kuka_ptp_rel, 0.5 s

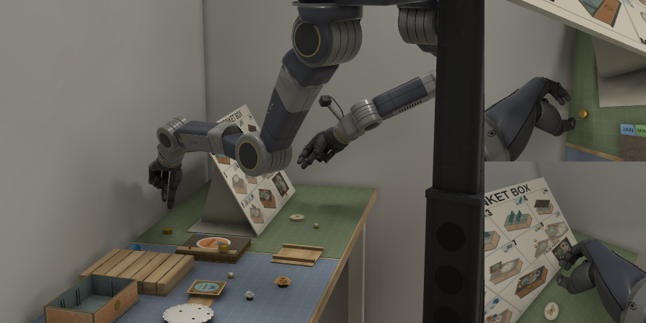R joints 91 61 -130 105 -12 -39 138, 467 -300 140, 48 42 -76, 65 -76 -1, 15, tips 16 32 124, 24 62 125, 7 62 125, -10 40 66, -21 39 60. L joints -10 39 0 47 20 -48 -41, 653 45 92, 13 4 -99, -75 66 -7, 34, tips 15 -22 125, 24 -71 125, 6 -71 125, -10 -40 66, -22 -39 59. Torso joints 721. Base. Camera -708 1488 678, 60 -77 -24, -79 -61 -2

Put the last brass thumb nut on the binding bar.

R: PTP_REL {A1 0.05, A2 0.00, A3 -0.03, A4 0.05, A5 -0.04, A6 -0.01, A7 0.00}
R: GRIP(15.2)
L: PTP_REL {A1 -0.95, A2 2.94, A3 0.27, A4 -9.11, A5 -1.31, A6 7.23, A7 2.04}
